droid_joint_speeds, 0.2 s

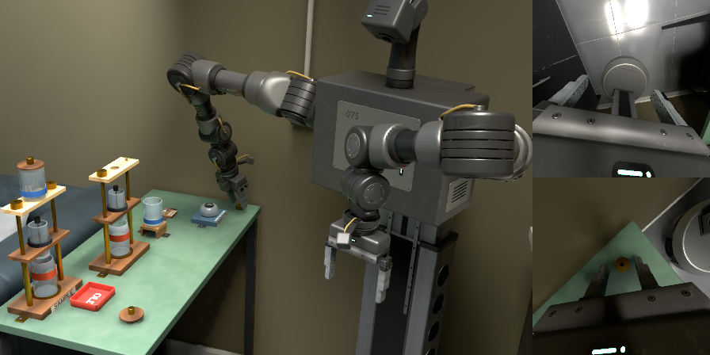R joints 121 75 120 107 10 -4 100, -74 -633 26, -34 2 -94, 6 100 0, 46. L joints 109 18 -104 136 -71 7 -153, 364 129 234, 0 0 -100, 0 -100 0, 110. Torso joints 750. Base. Camera 1233 664 853, -69 -62 -37, -68 73 3

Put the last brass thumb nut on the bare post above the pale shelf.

[0.00, 0.11, 0.12, -0.04, -0.15, -0.08, -0.01, 0.58, 0.00, 0.01, 0.00, 0.00, 0.00, 0.00, -0.01, 0.00, 0.000, 0.000, 0.000, 0.00]
